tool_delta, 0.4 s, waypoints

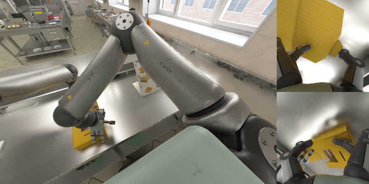R -215 535 240, -6 94 34, -2 34 -94, 51, tips 0 -35 132, 23 101 130, 0 34 133, -23 102 129. L -385 570 409, -8 99 6, -74 -10 67, 67, tips 0 43 141, 23 -103 129, 0 -42 142, -23 -103 129. Base. Camera 605, 0 74 68, 100 0 0

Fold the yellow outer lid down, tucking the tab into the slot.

R500501505501500500509t500500500i500501500m500508504r500500500 L498502515504500500498t500500499i500500500m500501501r500499499 B500500500
